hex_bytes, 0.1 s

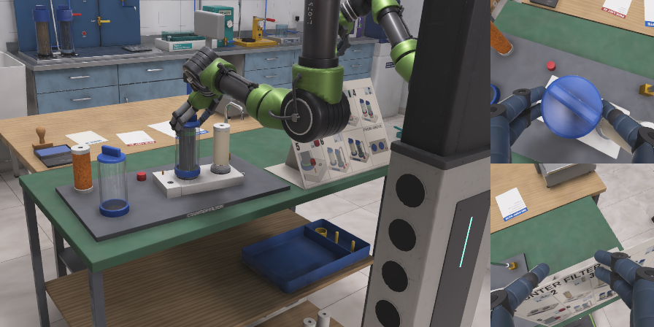R 256 238 1558, -19 82 54, 95 0 33, 55, tips 0 -37 145, 12 35 146, -12 35 146. L -137 412 1301, -43 83 36, 65 1 76, 61, tips 0 39 145, 12 -39 146, -12 -40 146. Base. Camera 605, 2 37 93, 100 -4 0

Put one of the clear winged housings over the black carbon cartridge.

8008008008008008008F680080080080080080080080080080E8017F98007ED8007C68008128018007E38028007E3801800800800
